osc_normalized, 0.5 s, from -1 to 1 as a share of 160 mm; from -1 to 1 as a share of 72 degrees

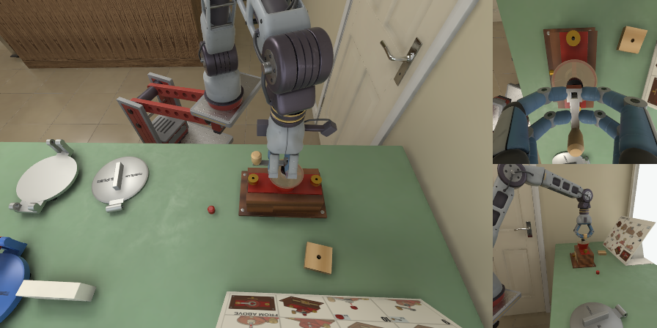R 723 -401 162, -1 0 -100, 40 -91 -1, 15, tips 19 -16 129, 18 15 129, -18 12 128, -18 -13 128. Camera 808 -699 593, -29 50 -81, 89 45 -4

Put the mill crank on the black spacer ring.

[0.000, 0.000, -0.086, 0.000, 0.000, 0.000, 1.00, -0.004, 0.000, 0.007, 0.000, 0.000, 0.000, 0.000, 0.000, 0.000, 0.000, 0.000, 0.000]
